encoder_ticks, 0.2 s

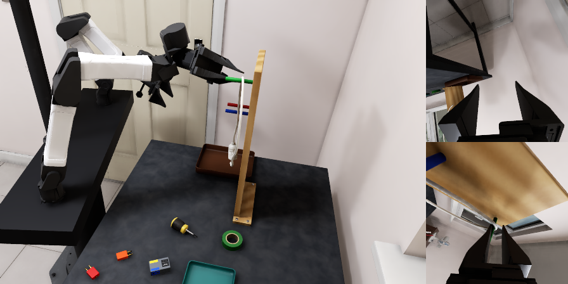R joints 23 18 80 -27 159 43, 596 -232 477, 68 -72 12, 30 42 86, 22. L joints -10 -27 168 -20 70 -25, 346 308 101, 85 -20 -49, 33 92 19, 75. Camera 504 -1029 828, 4 81 -58, 100 -1 6
2311,2257,2954,1746,3854,2533,22,1936,1740,3963,1825,2843,1767,75

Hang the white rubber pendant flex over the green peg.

2311,2257,2955,1743,3854,2531,26,1936,1740,3963,1825,2843,1767,75
